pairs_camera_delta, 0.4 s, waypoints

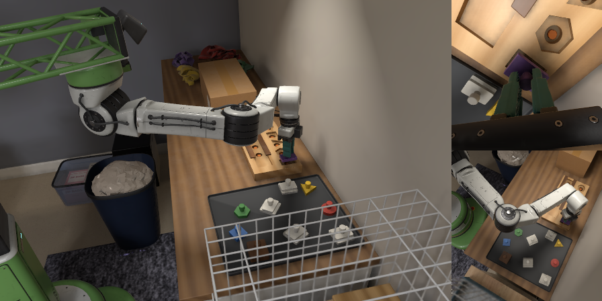R 234 5 1318, 8 82 56, 49 -52 70, 18. Base. Camera 852, -7 -82 -57

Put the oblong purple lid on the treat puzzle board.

position x=+0 y=+5 z=+3 rotation rx=+0.0 ry=-0.1 rz=-0.1 grip=-18
